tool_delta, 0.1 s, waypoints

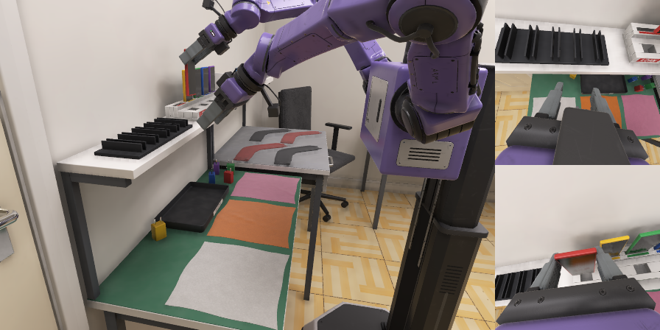R -169 26 950, -79 60 13, 20 5 98, 64. L -86 157 722, -65 71 27, 38 0 92, 54. Base. Camera 1254, 1 35 94, 100 -2 0

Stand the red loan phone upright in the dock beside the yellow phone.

R513499532500500500490 L500501501500501500500 B500500501
